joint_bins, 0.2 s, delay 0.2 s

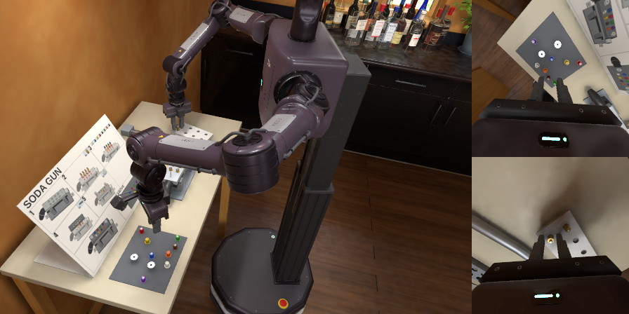R joints 89 55 -124 98 -55 -5 12, 434 -307 895, 0 0 -100, -87 -49 0, 24. L joints 111 61 -128 107 -68 4 -17, 446 320 1017, 0 0 -100, 49 -87 0, 25. Torso joints 859. Base. Camera 314 929 1812, -9 -75 -66, -100 5 9

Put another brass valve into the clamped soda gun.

128 128 128 128 128 128 128 0 128 128 128 128 128 128 128 58 128 128 128 128
